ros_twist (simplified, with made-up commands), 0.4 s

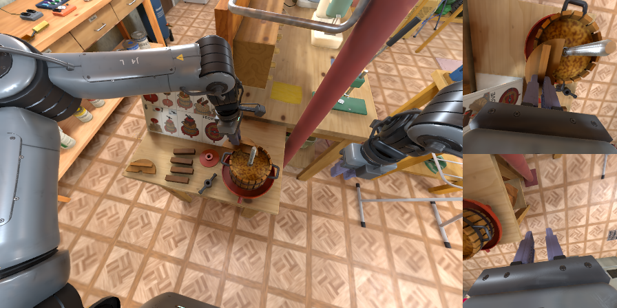R 458 -268 204, 0 0 -100, -1 -100 0, 26. L 514 69 183, -1 -19 -98, -100 5 0, 12. Base. Camera 222 15 645, 45 11 -89, 24 -97 0

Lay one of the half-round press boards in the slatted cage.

right_twist: {linear: {x: 0.000, y: 0.000, z: 0.000}, angular: {x: 0.00, y: 0.00, z: 0.00}}
right_gripper: {position: 0.026}
left_twist: {linear: {x: -0.033, y: -0.098, z: -0.005}, angular: {x: -0.01, y: -0.01, z: -0.01}}
left_gripper: {position: 0.000}
cmd_vel: {linear: {x: 0.000, y: 0.000}, angular: {z: 0.000}}
